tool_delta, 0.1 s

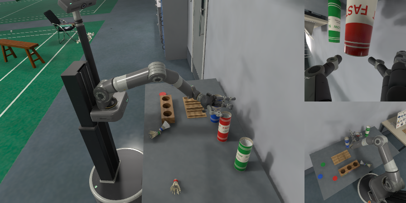R 394 881 1033, 70 13 -70, 70 6 71, 79, tips 0 -52 176, 30 119 162, 0 50 178, -30 123 159. Base. Camera 1133, -6 59 80, 100 9 0

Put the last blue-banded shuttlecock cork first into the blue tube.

R480494487509506508501t500500500i500503497m500500500r500502498 B500500500
